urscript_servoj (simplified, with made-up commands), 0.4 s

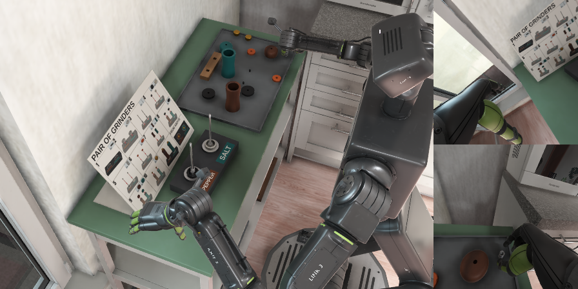R joints 11 56 -13 82 11 -89 127, 412 -639 821, 31 -23 -92, -45 -89 7, 16, tips 15 25 124, 15 69 125, 6 43 74, -10 40 66, -22 39 59. L joints 32 59 -9 113 56 -90 24, 475 368 1025, 0 0 -100, -100 0 0, 96, tips 15 12 123, 21 -106 124, 4 -106 125, -13 -107 122, -28 -104 102. Torso joints 437. Base. Camera 135 848 2085, 23 -58 -78, -93 -36 0
right: servoj([0.1959, 0.9810, -0.2320, 1.4231, 0.1977, -1.5452, 2.2112])
right: rq_move(212)
right: set_thumb([0.015, 0.025, 0.124])
right: set_index([0.015, 0.069, 0.125])
right: set_middle([0.006, 0.043, 0.074])
right: set_ring([-0.010, 0.040, 0.066])
right: set_little([-0.022, 0.039, 0.059])
left: servoj([0.5551, 1.0289, -0.1545, 1.9791, 0.9787, -1.5730, 0.4271])
left: rq_move(0)
left: set_thumb([0.015, 0.012, 0.123])
left: set_index([0.021, -0.106, 0.124])
left: set_middle([0.004, -0.106, 0.125])
left: set_ring([-0.013, -0.107, 0.122])
left: set_little([-0.028, -0.104, 0.102])
set_torso([0.437])
set_base([0.000, 0.000, 0.0000])

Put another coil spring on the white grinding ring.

right: servoj([0.1985, 0.9586, -0.2433, 1.3866, 0.1763, -1.5128, 2.2193])
right: set_little([-0.021, 0.039, 0.059])
set_base([0.000, 0.000, 0.0003])
